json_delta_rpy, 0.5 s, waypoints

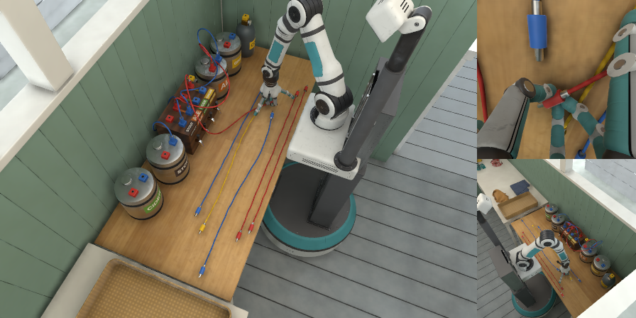R 361 -193 14, -6 -6 -100, 74 -67 0, 13, tips 0 -14 145, 107 -35 135, 7 13 145, -7 13 146, -111 -36 129. Base. Camera 66 958 1395, 20 -47 -86, -92 -38 0

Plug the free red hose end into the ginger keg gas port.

{"arm": {"position": {"x": 0.0, "y": 0.0, "z": 35.0}, "rotation": {"roll": -1.0, "pitch": 0.7, "yaw": 0.0}, "grip": 0.13, "thumb": {"thumb_x": 0.0, "thumb_y": 33.4, "thumb_z": -28.2}, "index": {"index_x": -6.8, "index_y": 1.7, "index_z": 5.1}, "middle": {"middle_x": -17.0, "middle_y": -26.5, "middle_z": -23.1}, "ring": {"ring_x": 18.1, "ring_y": -28.0, "ring_z": -25.3}, "little": {"little_x": -0.7, "little_y": -0.4, "little_z": -0.7}}, "base": {"forward": 0.0, "left": -0.6, "turn_left": 0.0}}
